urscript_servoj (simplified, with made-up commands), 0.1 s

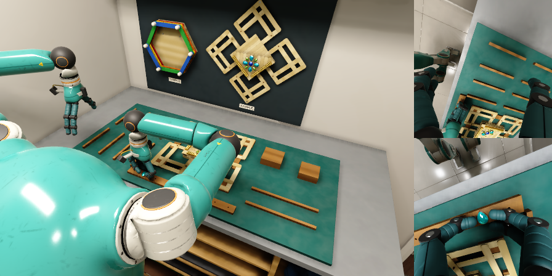R joints 103 25 -72 105 81 -93 28, 374 70 825, 0 0 -100, 31 95 0, 19, tips 0 -19 130, 12 17 130, -12 17 130. L joints 120 105 -82 125 -71 90 66, 392 338 978, 1 0 -100, 94 33 1, 126, tips 0 88 138, 12 -86 139, -12 -87 139. Torso joints 400. Base. Camera -141 -417 1507, 73 33 -60, 43 -90 2
right: servoj([1.7992, 0.4413, -1.2512, 1.8305, 1.4150, -1.6269, 0.4951])
right: rq_move(217)
right: set_thumb([0.000, -0.019, 0.130])
right: set_index([0.012, 0.017, 0.130])
right: set_middle([-0.012, 0.017, 0.130])
left: servoj([2.1027, 1.8275, -1.4377, 2.1765, -1.2392, 1.5738, 1.1492])
left: rq_move(0)
left: set_thumb([0.000, 0.088, 0.138])
left: set_index([0.012, -0.086, 0.139])
left: set_middle([-0.012, -0.087, 0.139])
set_torso([0.400])
set_base([0.000, 0.000, 0.0000])

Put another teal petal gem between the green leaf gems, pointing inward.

right: servoj([1.7997, 0.4398, -1.2519, 1.8299, 1.4174, -1.6296, 0.4963])
right: rq_move(219)
right: set_thumb([0.000, -0.016, 0.130])
right: set_index([0.012, 0.015, 0.130])
right: set_middle([-0.012, 0.015, 0.130])
set_base([0.000, 0.000, -0.0001])
